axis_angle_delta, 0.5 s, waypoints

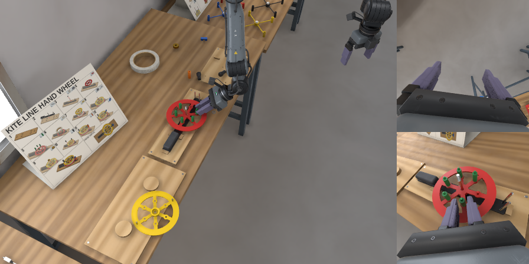R 304 -593 865, -15 -77 -61, -98 20 -1, 21. L 463 -19 1117, 0 0 -100, 0 100 0, 94. Base. Camera 1260 -938 2097, -55 20 -81, 34 94 0

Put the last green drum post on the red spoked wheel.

right position: -0.5 0.4 3.4; rotation: 0.52 0.06 0.85 1.2
base: 0.0 0.0 0.0
